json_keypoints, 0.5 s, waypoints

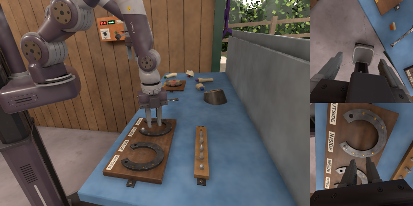R 324 -412 81, -1 1 -100, 94 -34 -1, 26. L 507 114 238, 0 0 -100, 0 -100 0, 94. Base. Camera 73 -873 390, 45 80 -40, 85 -52 -8
{"right": {"points": [325.1, -413.6, 201.2, 302.9, -404.6, 81.4, 346.0, -420.1, 81.0]}, "left": {"points": [507.1, 114.2, 358.3, 506.9, 57.3, 238.3, 507.0, 171.3, 238.3]}, "base": [0.0, 0.0, 0.000]}

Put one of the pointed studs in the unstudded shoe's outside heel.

{"right": {"points": [385.3, -519.6, 197.8, 362.7, -526.3, 77.9, 405.8, -510.9, 77.6]}, "left": {"points": [508.0, 113.1, 358.0, 507.9, 56.1, 238.0, 507.9, 170.1, 238.0]}, "base": [-0.1, 0.0, 0.000]}
